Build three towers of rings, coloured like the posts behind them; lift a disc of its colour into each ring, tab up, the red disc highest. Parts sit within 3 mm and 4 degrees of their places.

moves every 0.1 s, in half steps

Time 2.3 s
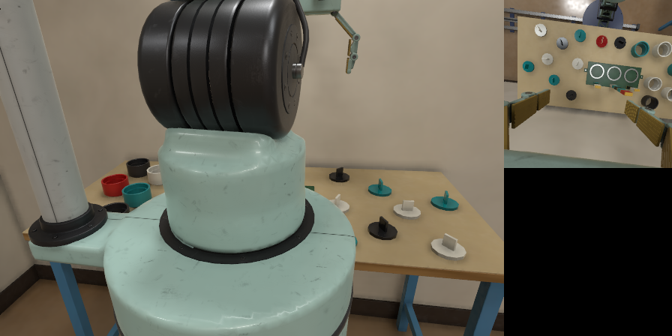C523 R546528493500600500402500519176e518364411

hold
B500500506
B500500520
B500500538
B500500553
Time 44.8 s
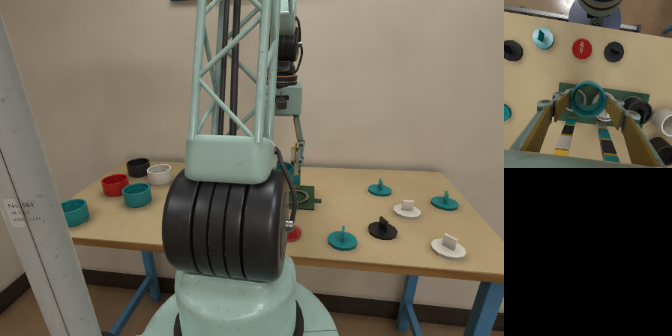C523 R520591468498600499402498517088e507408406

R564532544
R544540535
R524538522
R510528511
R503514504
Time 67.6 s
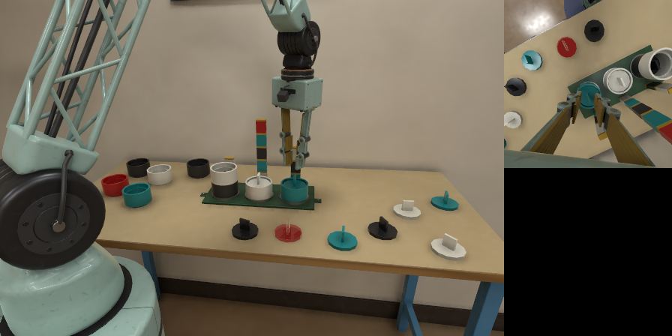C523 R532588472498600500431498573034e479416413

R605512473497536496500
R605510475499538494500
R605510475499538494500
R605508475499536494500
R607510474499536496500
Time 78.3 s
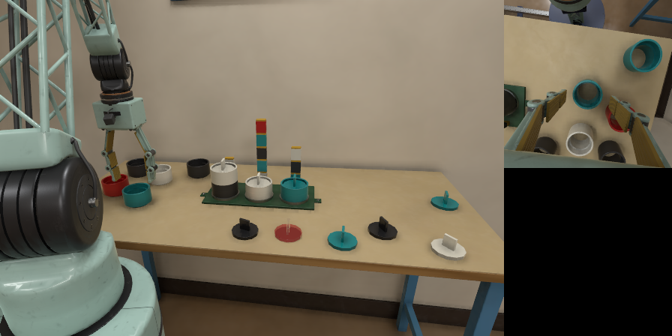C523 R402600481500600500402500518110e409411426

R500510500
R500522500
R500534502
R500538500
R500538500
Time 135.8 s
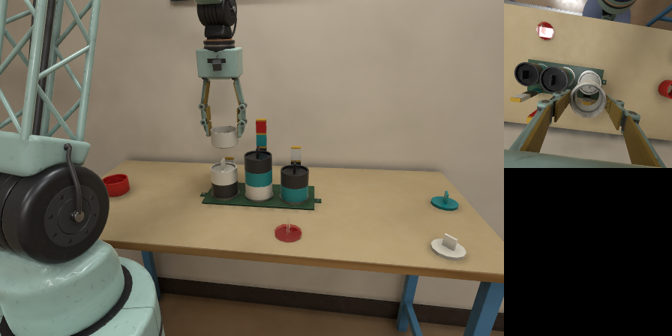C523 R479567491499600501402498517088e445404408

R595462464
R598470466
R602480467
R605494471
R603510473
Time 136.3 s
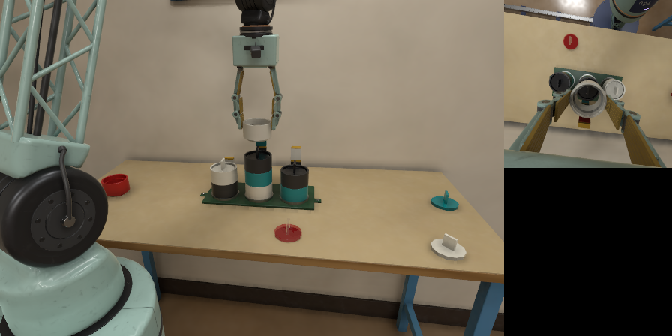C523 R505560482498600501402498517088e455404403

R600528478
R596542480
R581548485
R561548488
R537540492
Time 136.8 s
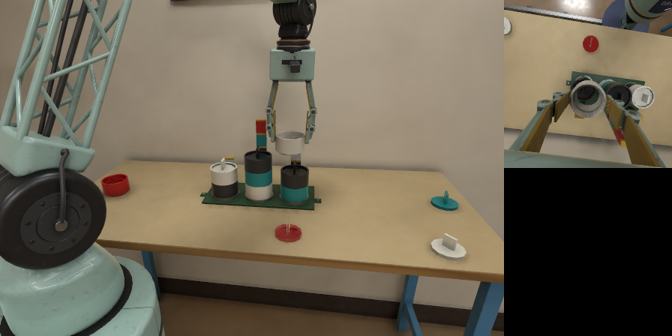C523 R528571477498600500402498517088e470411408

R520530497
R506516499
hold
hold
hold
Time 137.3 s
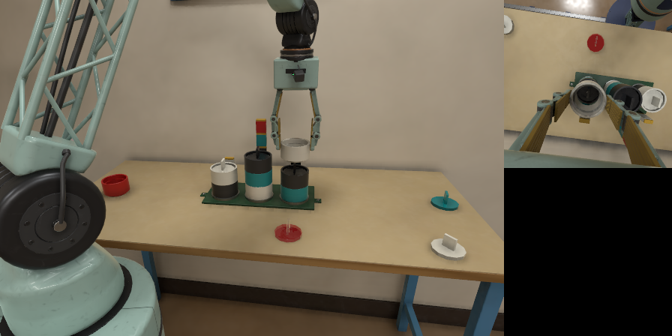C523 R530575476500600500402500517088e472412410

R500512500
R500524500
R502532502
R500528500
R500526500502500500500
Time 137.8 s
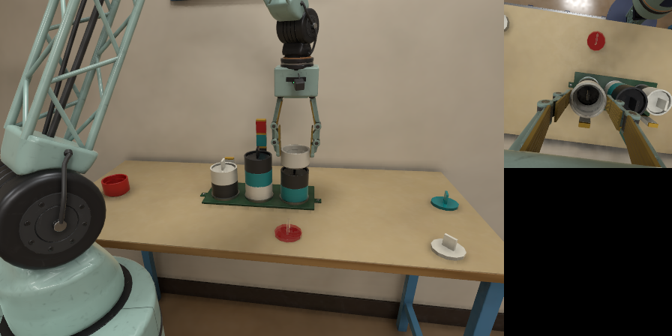C523 R531581476500600500402500517088e475414413

R500520500
R500514498
R500512498
R500510500
R500510500
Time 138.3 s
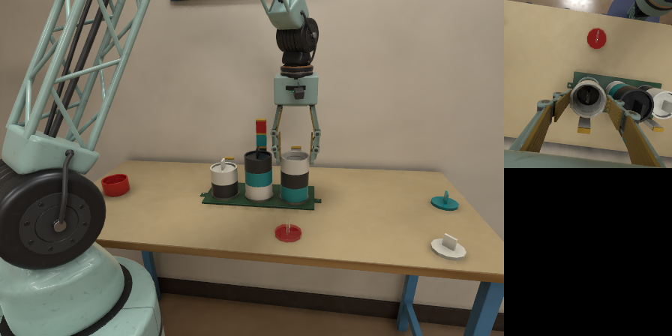C523 R531586476500600501402500517088e476416415

hold
R500504500
hold
hold
R500506500500500500510
R500506500500500500505
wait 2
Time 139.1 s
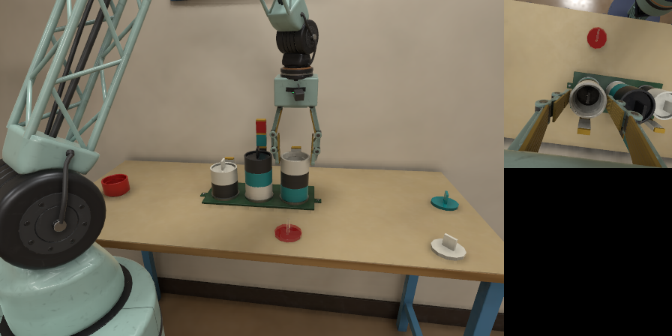C523 R531587476500600501402500517093e477416415

hold
hold
R500484500
R500456500
R507442495
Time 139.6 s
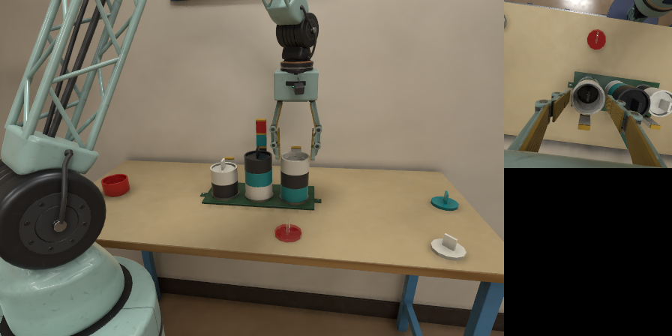C523 R531581476501600501402500517093e475415413

R522448484
R543468465498494500500
R566482447498486500500
R583496436500484500460
R588510429498482500460
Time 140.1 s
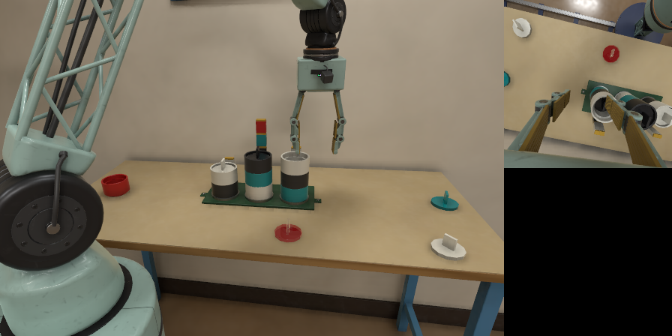C523 R546575464500600501400500508093e478412404

R586520429498480500460
R586528431498480498460
R586530431497482496460
R584530432497480496469
R584530432497480496500
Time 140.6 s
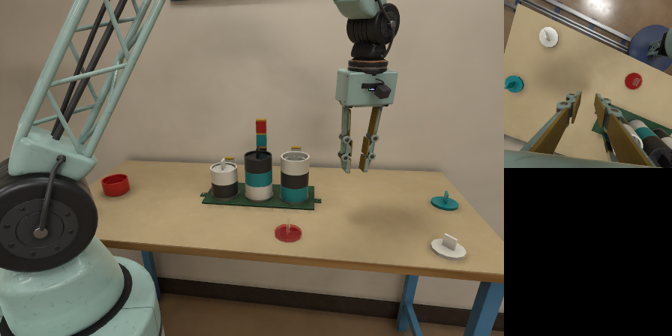C523 R570582445498600501401498488034e495418398

R586528431497480496500
R586526429497482496500
R586526429497482496500
R586528431497480494500
R586532433499480494500
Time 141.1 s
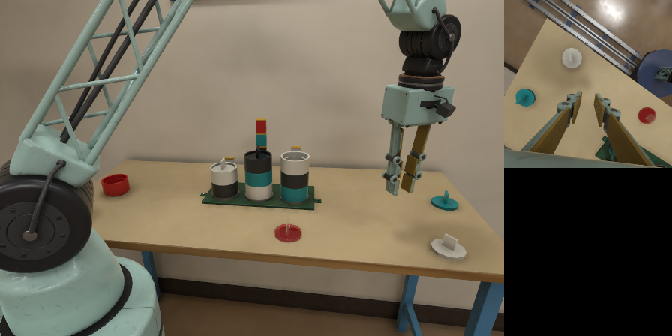C523 R593589426498600501405499470034e511426391

R584534434499480496500
R584538434497480496500
R577540439497482494500
R566542447497488494500
R550538459497492496500
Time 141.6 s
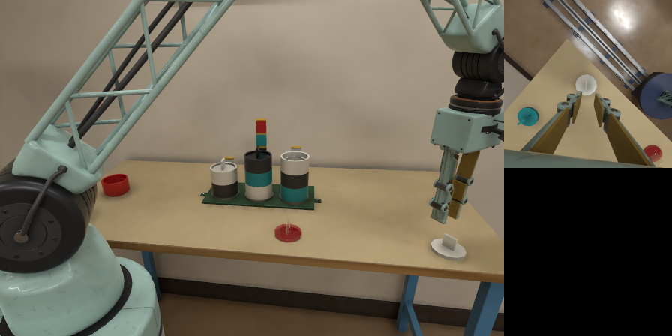C523 R613599410498600501410499456034e527437384

R531534477
R513522490
R504510497499500494500
hold
hold
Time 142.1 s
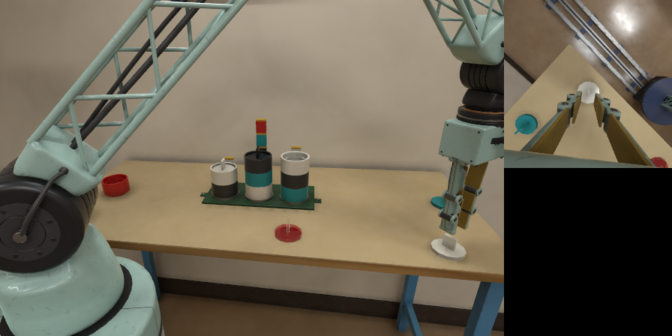C523 R616603408500600500411500455034e531440383

hold
R500510500
R500522500
R500536500
R500540500
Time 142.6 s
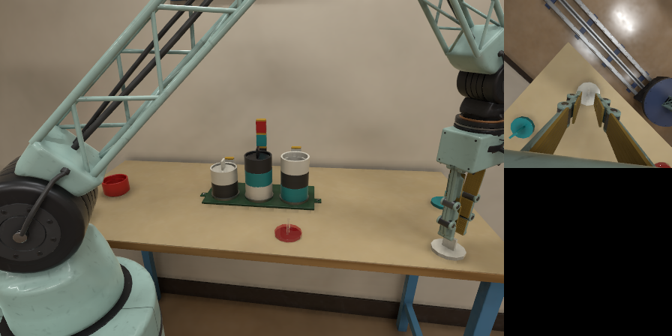C523 R616608408500600500411500455034e533442384

R500540500
R500532500500500500466
R500520500
R500512500
R500506500
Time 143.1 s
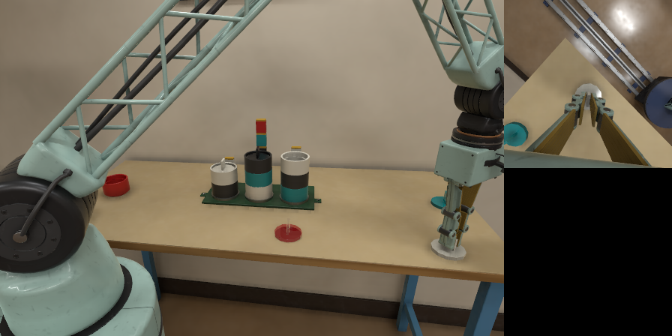C523 R616615408500600500411500455006e537446385

hold
hold
hold
hold
R500486500
R498472502
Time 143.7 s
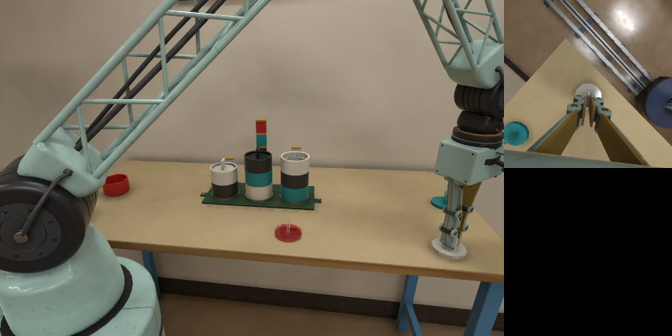C523 R616613408500600500411500455005e536446385

R484464513
R470464525500502500500
R450460541498508500500
R435456551500512502500
R426454559500516502500
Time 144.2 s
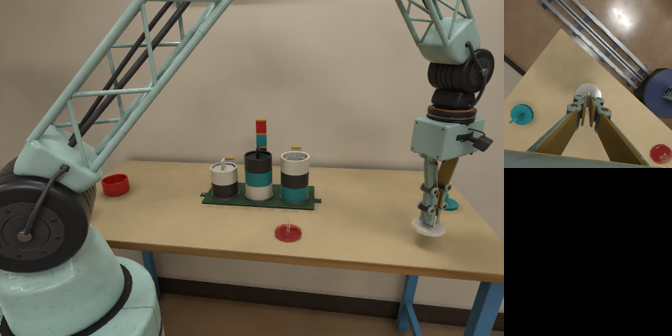C523 R604602417502600500408501461005e525436388

R424452559501518504500
R423454561501518504500
R425456561501516504500
R425456561501516504500
R425458561501518504500
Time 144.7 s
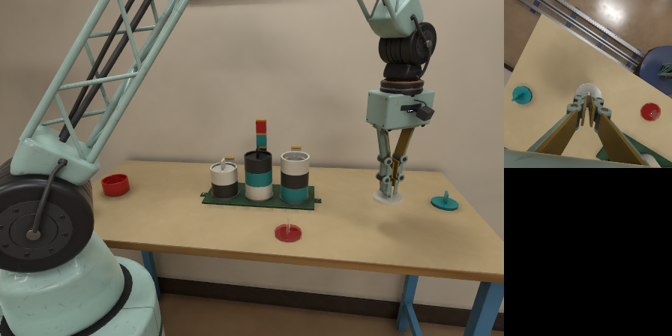C523 R583590434502600499403502477005e508425395

R421458562501518506500
R423458563503518504500
R423458561503518504500
R423458561501518504500
R425458563501518504500
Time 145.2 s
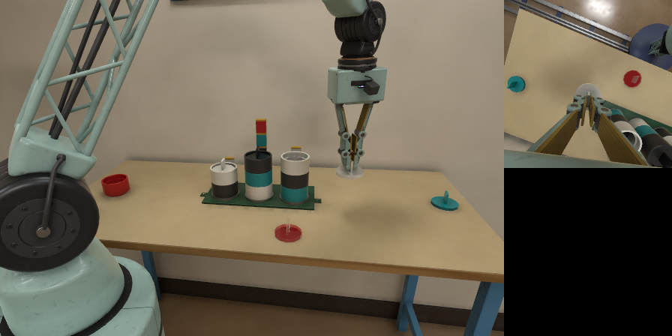C523 R562579450502600499400502494005e490416399

R425458563501518506500
R425456563503518504500
R423460563503518504500
R423466565503518504500
R423476565501516504500
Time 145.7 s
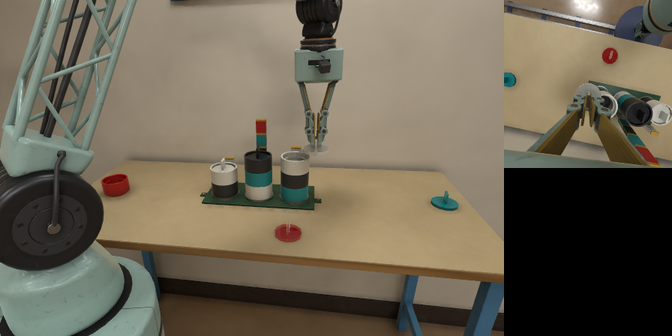C523 R542568467502600499401502512005e475411403

R431494560501514504500
R443510550503510504500
R465522532
R483522517
R495514507
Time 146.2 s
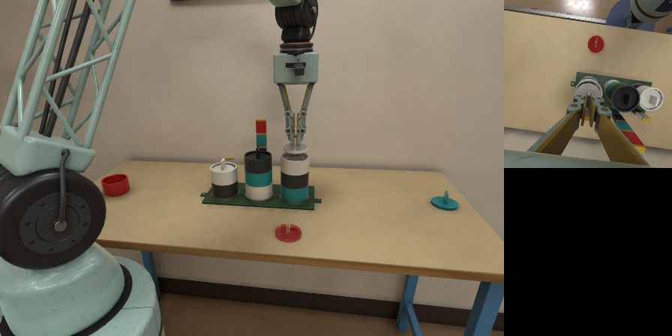C523 R531572477501600500401501517005e470411409

hold
hold
hold
R500502500
hold
R500502500
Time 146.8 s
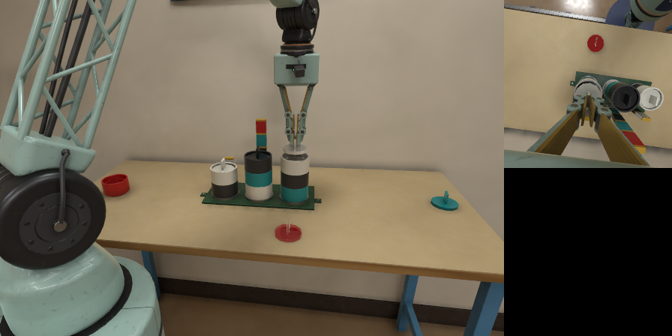C523 R531572477500600500401500517005e471411409

hold
hold
R502506498
R502514498500502500500
R500518498
R498518498
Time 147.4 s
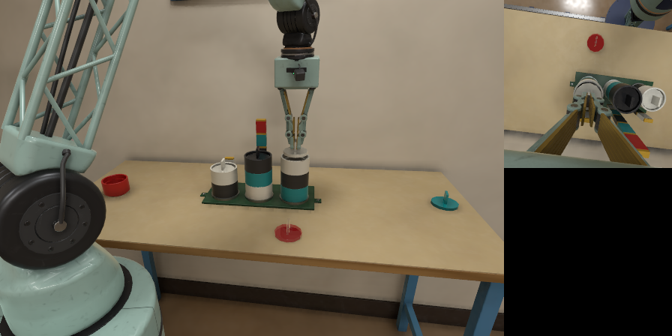C523 R531575476500600500402500518005e472412410

R500516498
R500516500
R500516502
R500518502
R500516500
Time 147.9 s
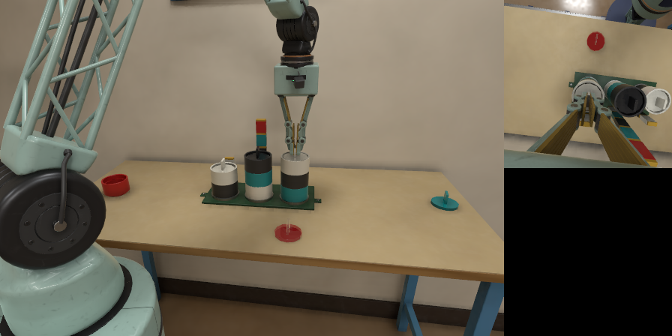C523 R531580476500600500402500518005e474414412

R500512498
hold
R500508500
hold
hold
R500508500500500500516
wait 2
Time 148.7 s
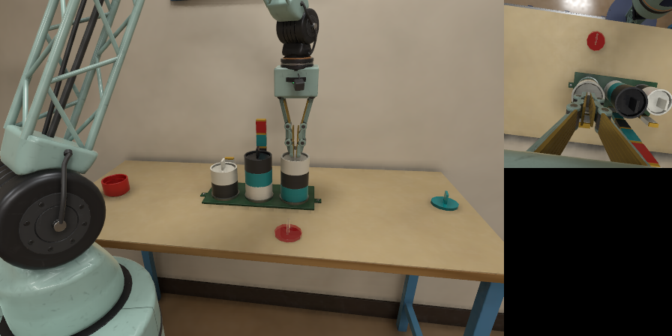C523 R531581476500600500402500518012e474414413

hold
hold
hold
R500484500
R500456500
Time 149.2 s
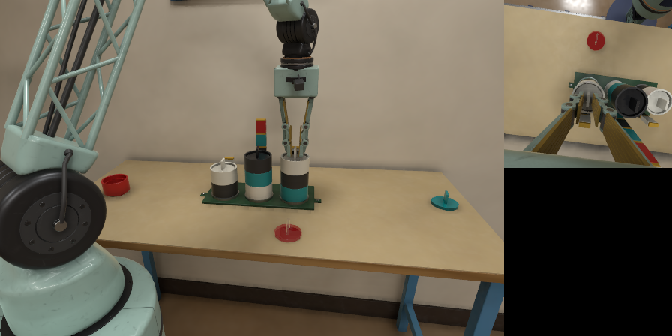C523 R531579476500600500402500518022e474414412

R489446498
R467458497
R440472494
R413476490
R397478488500500502540
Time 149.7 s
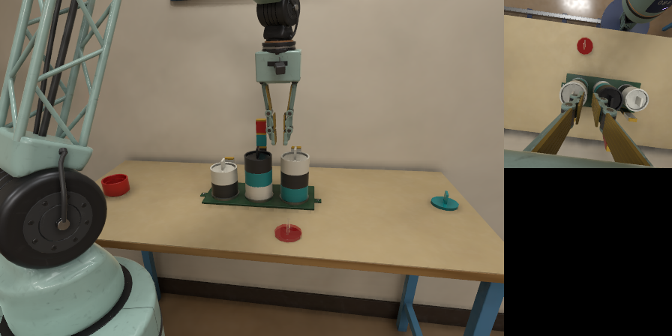C523 R516569475501600500402501518022e463407405

R391480487500500502540
R388486486498500502540
R388492486499498504540
R389500488499498504540
R388504486499500506540
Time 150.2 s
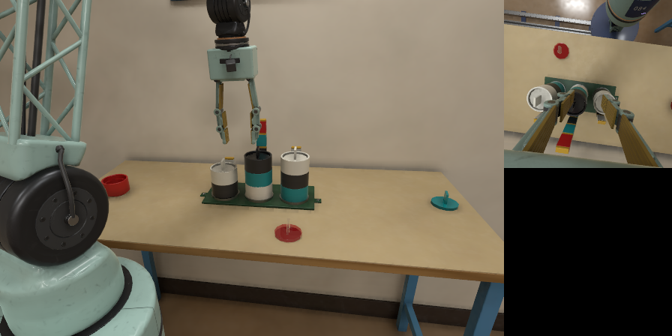C523 R486567471503600501402503517079e445401396

R388512486499500506538
R390518485
R390524485
R392528485
R394532485
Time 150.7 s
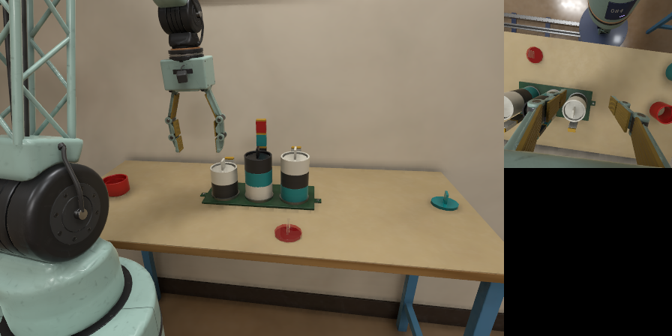C523 R456573467503600500402503518110e434398394

R394536485
R394536483
R392534485
R390530485
R390528485
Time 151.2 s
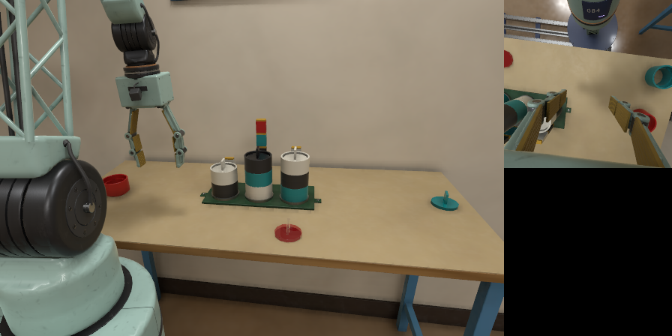C523 R427582463503600500402503518110e423399397

R392526485
R391528487
R390528485
R390530485
R392530485
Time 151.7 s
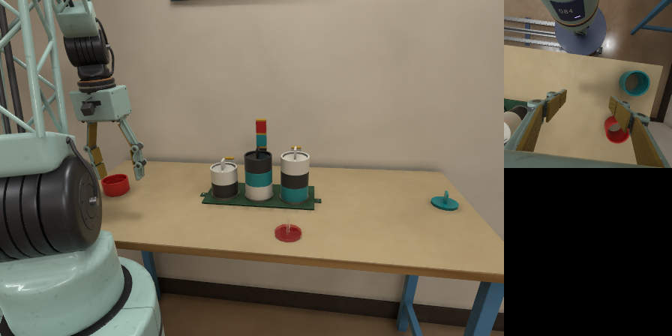C523 R398589460504600501402503518110e410401403

R390530485
R390532485
R391532487
R399530488
R411526486
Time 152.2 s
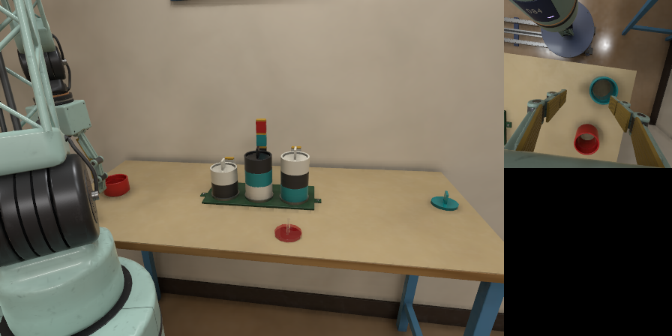C523 R370597456503600501402503518110e392406409

R427522490
R448518494
R471512497
hold
R498502500
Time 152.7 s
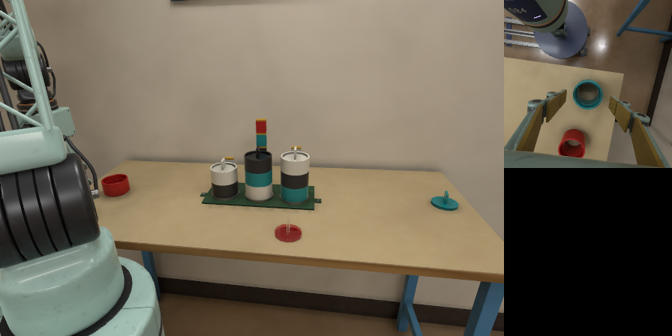C523 R361600455501600500402501517110e384408412

hold
hold
hold
hold
R500498500
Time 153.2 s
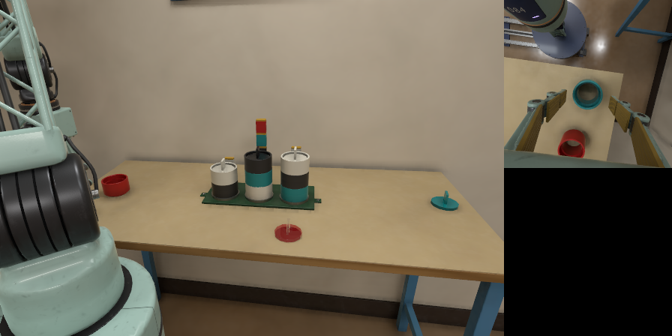C523 R361600455500600500402500517110e385408412

hold
hold
hold
R500510500
R500520500
R500532500
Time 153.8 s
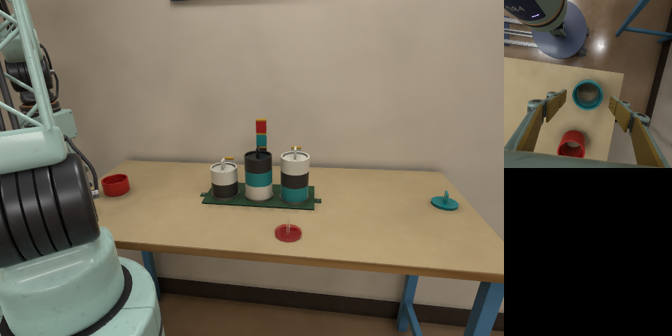C523 R361602455500600500402500517110e384409414

R500538500
R498538502
R500532500500500500460
R500522500500500500460
R500512500500500500460
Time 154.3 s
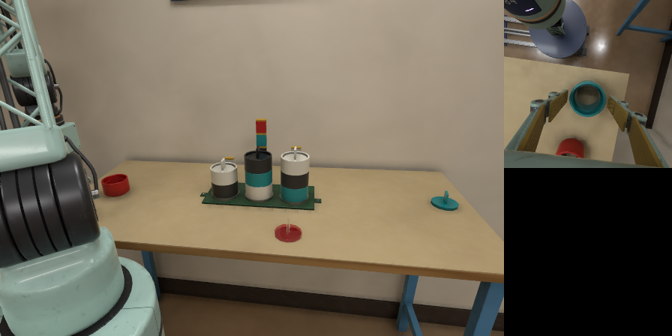C523 R361611455500600500402500517097e379415423

R500504498500500500460
R500502500502500502490
R500502500500500502490
R500502500500500500490
hold
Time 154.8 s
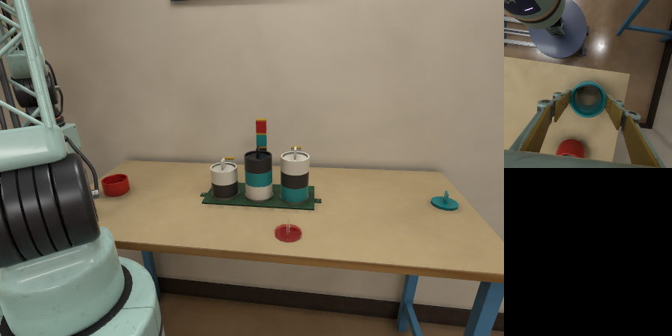C523 R361612455500600499402501518088e379415423

hold
hold
R500486500
R504470501
R521460503
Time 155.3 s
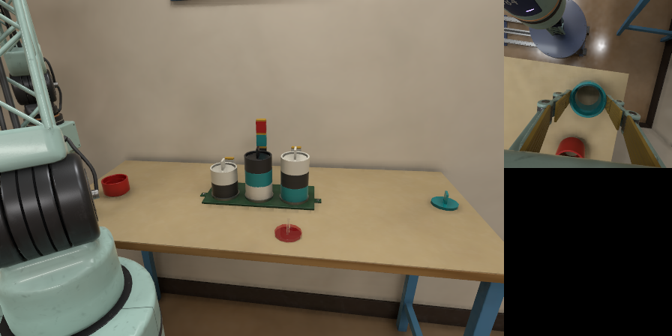C523 R361609455500600500402500517088e381413420

R542460507
R569454513
R588450516
R598448518
R602450518
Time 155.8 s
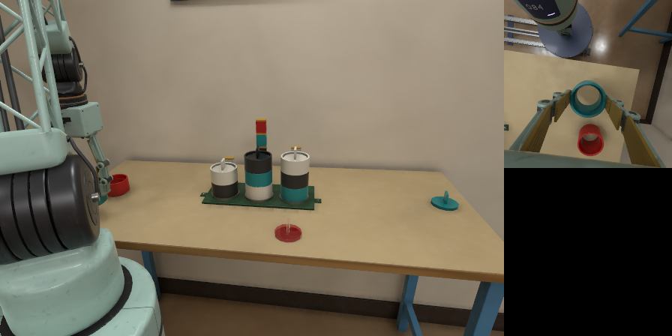C523 R380596459498600500402498517088e399405411

R602450518
R602452518
R602452518
R603454520
R603454520
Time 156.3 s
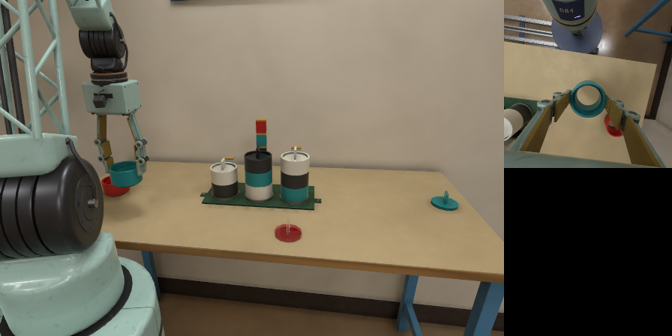C523 R407583463497600500402497517088e416400400

R604456517
R602452516
R600448518
R600448518
R603452520
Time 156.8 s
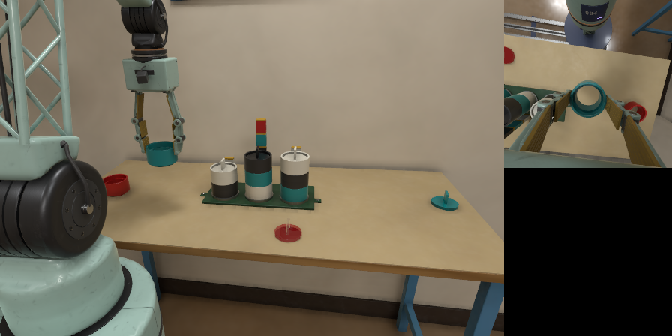C523 R434570468497600500402497517088e426397391

R604458519
R607466521
R611476522
R611482522
R611488522
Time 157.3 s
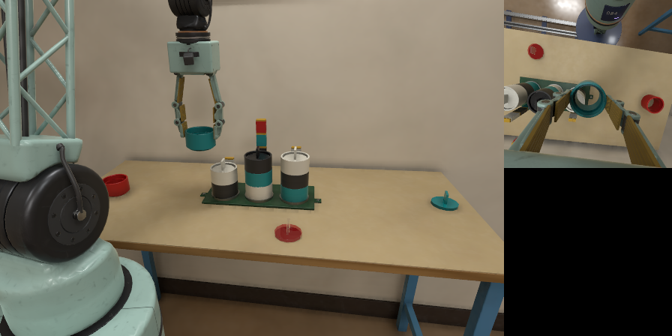C523 R463562474497600500402497517088e435398391

R613494524
R614500526
R611502524
R599506522
R586508518
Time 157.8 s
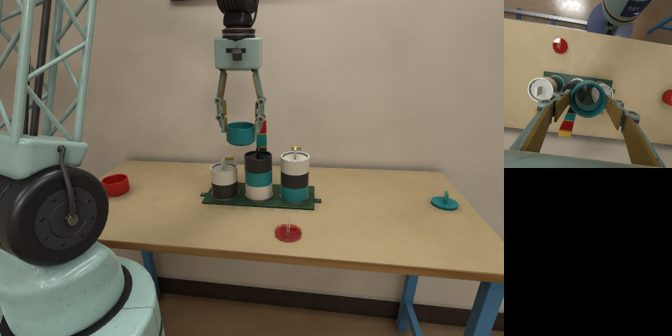C523 R492562479497600500402498517088e449402401

R563508514
R540508510
R519504507
hold
hold
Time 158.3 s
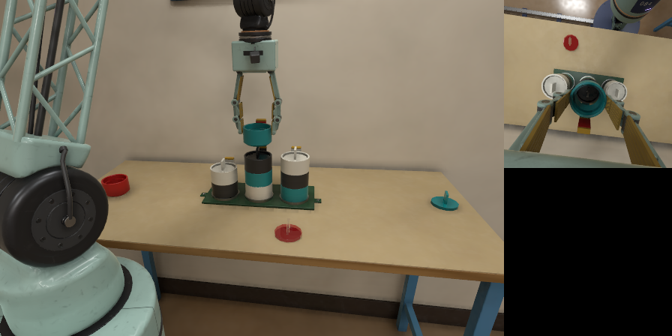C523 R502563482500600500402500517088e454405404

hold
R500512500
R500524500
R500532500
R500528498
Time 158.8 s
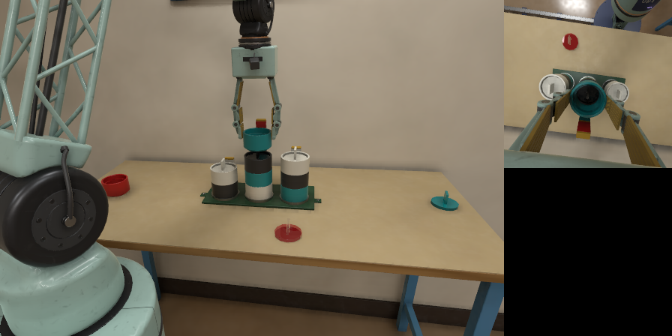C523 R502568482500600500402500517088e455406407

R500524500
R500520498
R500516500
R500512500
R500510500
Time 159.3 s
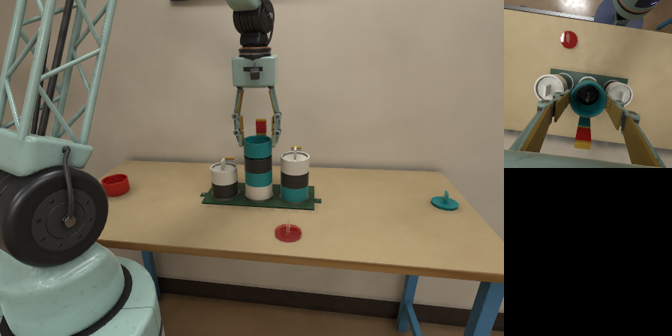C523 R502574481500600500402500518088e457407409

R500508500
R500504500
hold
hold
R500504500500500500510
R500504500500500500505
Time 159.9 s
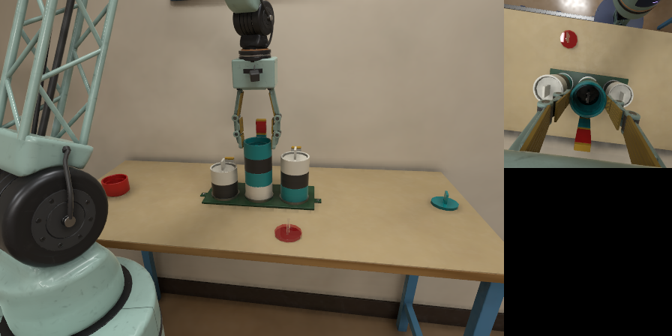C523 R502575481500600500402500518088e457408410

hold
hold
R500484500
R500458500
R508444499
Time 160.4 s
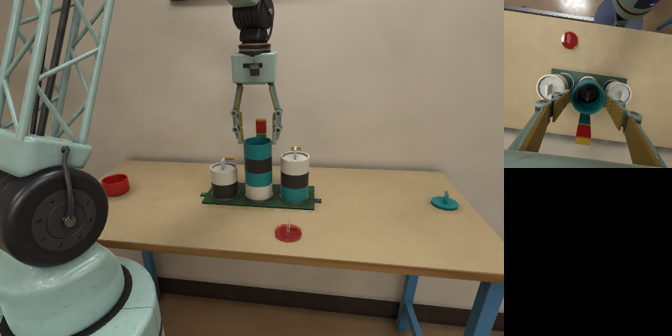C523 R502569481500600500402500518093e456407408

R526452496
R554470493500502500500
R583484488
R601500486498504500460
R609510486498506500460
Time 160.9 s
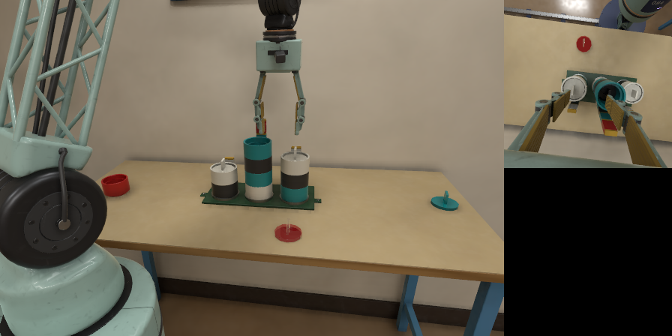C523 R522564479499600500402499520089e462407405

R609518486500506498460
R611524486499504496460
R609530484499504496465
R607534485499506496500
R607536485499506496500
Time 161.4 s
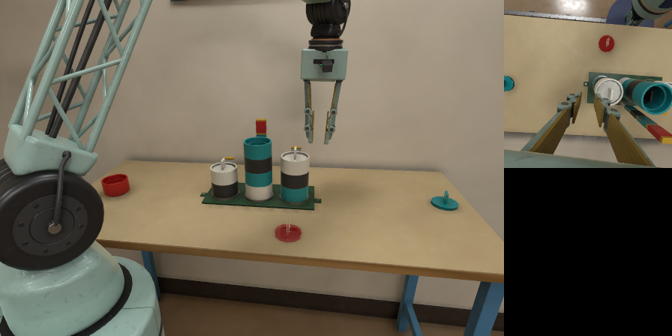C523 R551571475498600500403498525034e481415409

R607536485
R609536484499504494500
R607532485501506494500
R607530487501506496500
R609530484501506496500
